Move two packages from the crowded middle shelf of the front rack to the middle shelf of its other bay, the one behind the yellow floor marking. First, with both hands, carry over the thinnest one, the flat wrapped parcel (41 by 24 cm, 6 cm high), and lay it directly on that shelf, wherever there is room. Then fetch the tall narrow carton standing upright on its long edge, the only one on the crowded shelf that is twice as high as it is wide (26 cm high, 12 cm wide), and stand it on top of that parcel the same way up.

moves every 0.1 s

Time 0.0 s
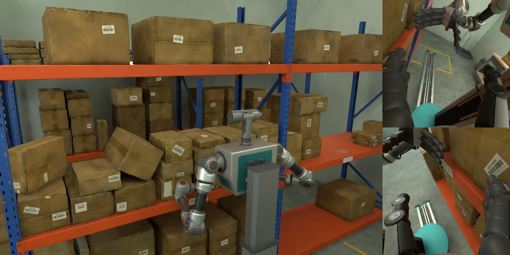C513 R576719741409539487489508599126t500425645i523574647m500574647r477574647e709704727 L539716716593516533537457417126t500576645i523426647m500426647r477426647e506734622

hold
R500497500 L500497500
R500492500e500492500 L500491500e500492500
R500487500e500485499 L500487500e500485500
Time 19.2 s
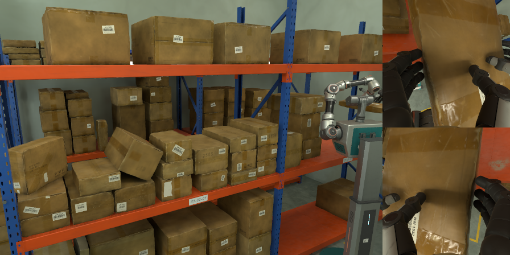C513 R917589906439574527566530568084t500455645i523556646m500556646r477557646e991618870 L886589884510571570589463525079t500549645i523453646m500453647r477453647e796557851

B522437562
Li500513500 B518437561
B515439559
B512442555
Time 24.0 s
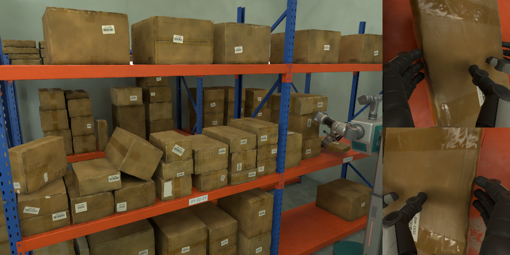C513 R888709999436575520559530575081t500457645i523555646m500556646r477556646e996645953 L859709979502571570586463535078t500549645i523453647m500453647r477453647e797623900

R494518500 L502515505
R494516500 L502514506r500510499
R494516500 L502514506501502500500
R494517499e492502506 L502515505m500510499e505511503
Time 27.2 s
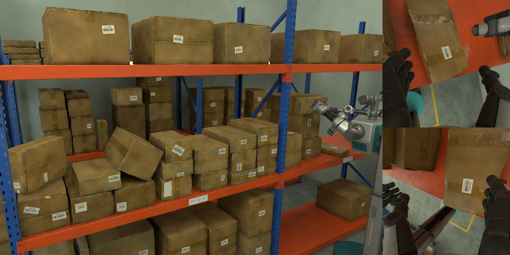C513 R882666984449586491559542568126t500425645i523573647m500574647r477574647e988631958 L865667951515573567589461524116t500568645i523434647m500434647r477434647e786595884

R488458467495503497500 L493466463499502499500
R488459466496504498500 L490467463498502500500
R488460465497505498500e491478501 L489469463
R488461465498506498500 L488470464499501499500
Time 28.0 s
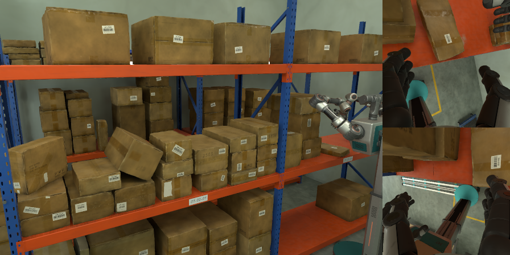C513 R872632953452588497573542553126t500425645i523573647m500574647r477574647e979612959 L856640919518574565589460521116t500568645i523434647m500434647r477434647e770580857

R488463462501510500500 L488474467499501499500e483496468
R488463461501510501500 L488475468
R488464460502510501500 L488476469
R488465460503511501500 L489477470499500500500
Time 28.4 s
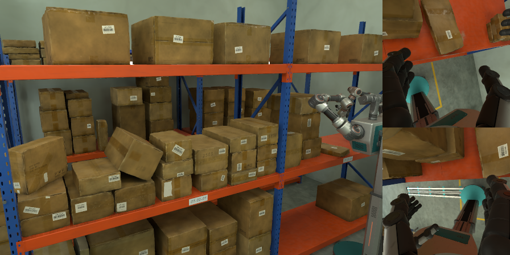C513 R868616936451587507581542542126t500425645i523573647m500574647r477574647e971597956 L852629905519574564589460520116t500568645i523434647m500434647r477434647e763578843

R488465460504512501500e479456480 L490478471498501500500
R488465459504513502500 L491478473
R488466459505513502500 L491479474
R489467460505513502500 L491480475
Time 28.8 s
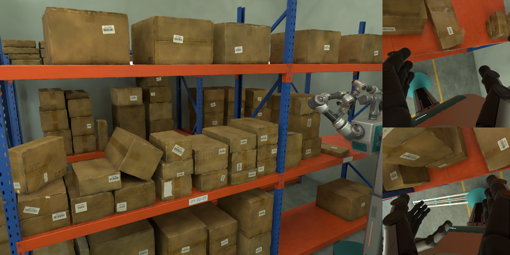C513 R863601919452585523587541529126t500425645i523573647m500574647r477574647e962578945 L848620893520575563589460520116t500568645i523434647m500434647r477434647e758579832

R489470463505513502500 L493483477
R491475468505511502500 L495486481
R494481476504508501500 L496490487
R496487485502506501500e484488488 L498493493
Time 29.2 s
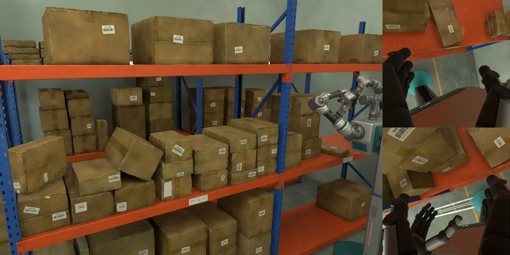C513 R859590906455582536589541518126t500425645i523573647m500574647r477574647e953564932 L846614885520575563589460520116t500568645i523434647m500434647r477434647e755580825

R498494494e488497499 L500497498
hold
hold
hold
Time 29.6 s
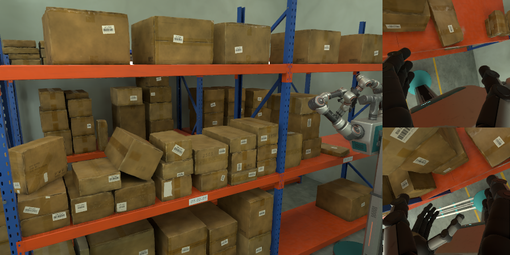C513 R859589905455582536589542516126t500425645i523573647m500574647r477574647e950563931 L846614885520575563589460520116t500568645i523434647m500434647r477434647e755580824

hold
Rt500495498i500505498m500504498r500505498
Rt500486492i500515493m500514493r500514493
Rt500478485i500523486m500523486r500522486
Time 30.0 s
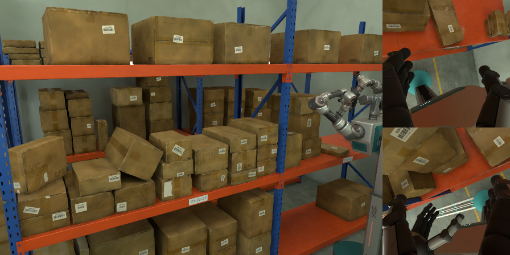C513 R859589905455582537589542516126t500417641i523583643m500583643r477582643e950563931 L846614884520575563589460520116t500568645i523434647m500434647r477434647e755580824

Rt500477482i500522485m500522485r500521486
Ri500516488m500516488r500516488 L500500501
hold
hold
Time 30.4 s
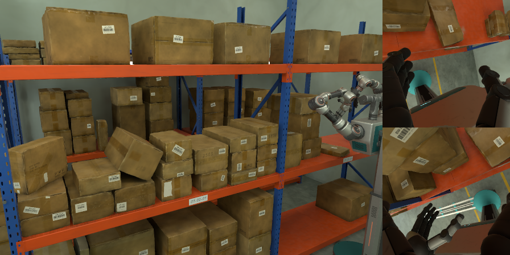C513 R859589905455582536589542516126t500399626i523602629m500602629r477601630e951563931 L846614885520575563589460520116t500568645i523434647m500434647r477434647e755580824

Rm500501499
hold
B501507499
B501518498
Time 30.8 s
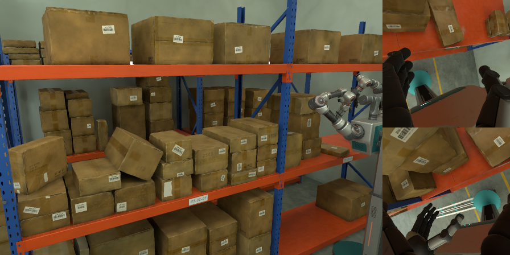C513 R859589905455581536589542516126t500398625i523602629m500602629r477602629e950563931 L845614885520576563590460520116t500568645i523434647m500434647r477434647e754580824

L497500499500501499500 B500532497
B500543496
R490500493501500499500 B501552495
R492500495 B501559494
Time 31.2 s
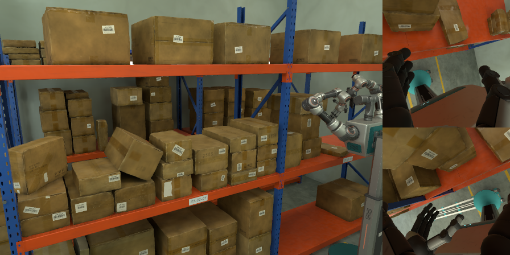C513 R842590895455581537589542515126t500398625i523602629m500602629r477602629e936563922 L828614875522575562590459518116t500568645i523434647m500434647r477434647e739581817

L497501499500500500500 B500562493
B500562493
L503500502 B500559494
B499554495
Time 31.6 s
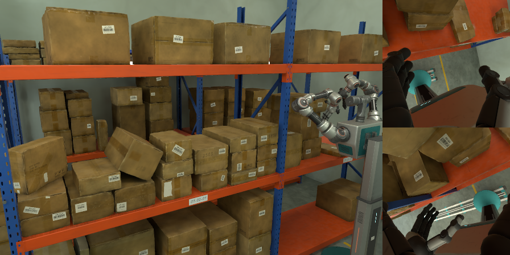C513 R819590882457582538590542514126t500398625i523602629m500602629r477602629e914563907 L805614862523575562590460516116t500568645i523434647m500434647r477434647e715581806

B499546496
B500535496
B500523497
B499511499
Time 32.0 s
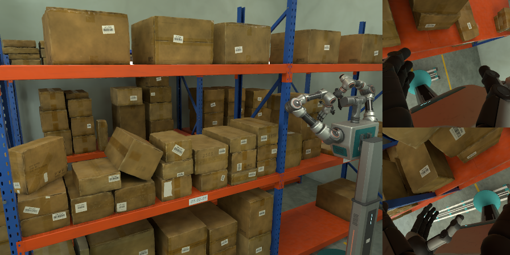C513 R806589875457582539590541513126t500398625i523602629m500602629r477602629e901563898 L792614855524575562590459515116t500568645i523434647m500434647r477434647e701581800

B499504500
B500505501
B500512502
B500519504
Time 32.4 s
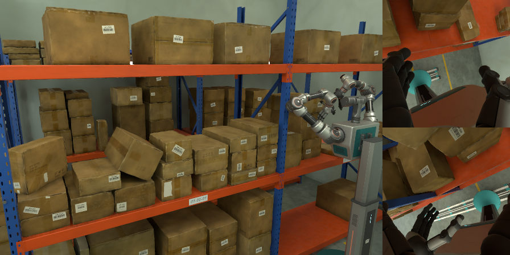C513 R808590875456581538590542513126t500398625i523602629m500602629r477602629e898563897 L793614855522576561590460516116t500568645i523434647m500434647r477434647e699581798

B499526505
B499531505
B500536506
B499541507
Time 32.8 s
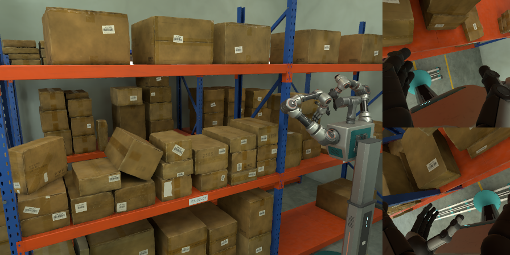C513 R791590866456582538590542515126t500398625i523602629m500602629r477602629e886563891 L777614846522575562590460517116t500568645i523434647m500434647r477434647e687581789

B499546508
B500550508
B501554509
B501558510
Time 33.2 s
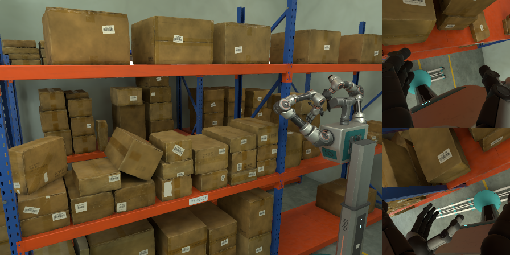C513 R771589855455581536589542517126t500398625i523602629m500602629r477602629e864563882 L757614834520576562589460520116t500568645i523434647m500434647r477434647e669580775

B501561511
B501564511
B502567511
B503569512
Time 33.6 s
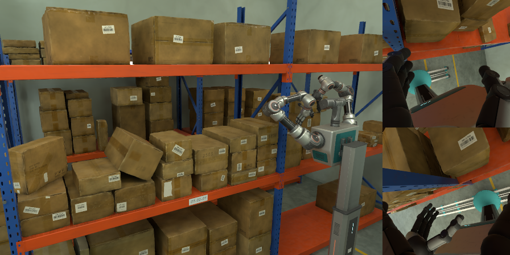C513 R746590841454581535589542520126t500398625i523602629m500602629r477602629e837563870 L734614820518575563589460522116t500568645i523434647m500434647r477434647e645581756

B504571513
B505572513
B505573512
B505573512
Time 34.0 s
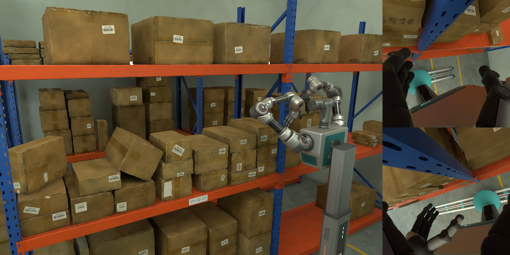C513 R716590824453582533588542523126t500398625i523602629m500602629r477602629e805563856 L704614802516575564588460526116t500568645i523434647m500434647r477434647e618581735

B506573513
B508572513
B508570512
B508569512
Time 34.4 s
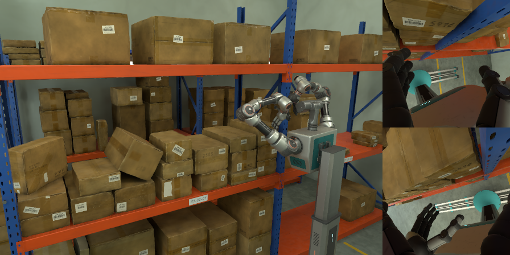C513 R682590804451581531587542527126t500398625i523602629m500602629r477602629e774563842 L671614782513575564587460530116t500568645i523434647m500434647r477434647e591581714

B509567511
B509564511
B508561511
B508558510
